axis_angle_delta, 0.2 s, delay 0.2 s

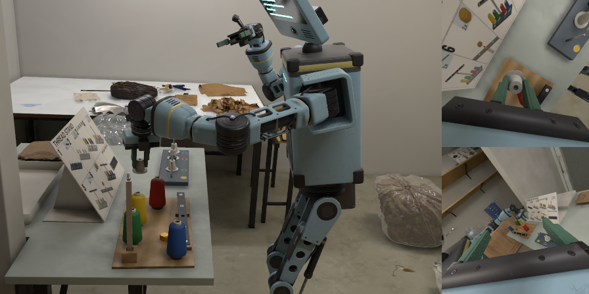R 324 -305 510, 48 87 -13, 77 -49 -41, 110. L 585 272 152, 10 -20 -98, -90 -43 0, 28. Base. Camera 267 1682 724, 3 -94 -33, -100 -5 5

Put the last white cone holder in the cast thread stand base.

right position: 0.0 0.0 0.0
left position: -2.8 -9.5 0.8; rotation: -0.02 0.02 1.00 16.3; gripper: 0.0
